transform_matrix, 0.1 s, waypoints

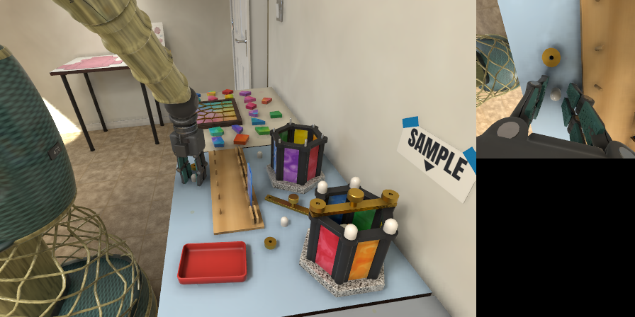R 566 -26 18, 0 -1 -100, 92 -39 0, 36. Camera 650 -689 480, 7 84 -53, 99 -11 -5
matrix: 0.390 0.921 -0.004 0.566 0.921 -0.390 -0.005 -0.026 -0.006 -0.002 -1.000 0.018; gripper: 0.036

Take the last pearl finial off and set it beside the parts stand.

matrix: 0.405 0.914 -0.007 0.566 0.914 -0.405 -0.006 -0.026 -0.008 -0.004 -1.000 0.022
